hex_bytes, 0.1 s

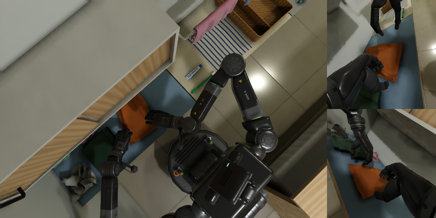R -45 1080 64, -37 93 7, -91 -38 19, 50, tips 15 14 125, 21 79 125, 4 79 125, -13 80 122, -28 81 110. L -182 1134 -24, 3 99 13, -26 14 -96, 45, tips 15 -17 124, 21 -77 125, 4 -77 125, -12 -78 121, -28 -79 109. Base. Camera 1179, 0 99 12, 100 0 0

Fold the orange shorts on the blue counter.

8008008008008008007AD80080080080080080080080080080080080080080080080080F84F7E78167FD859800800800800800800800800800800800800800800800800800800
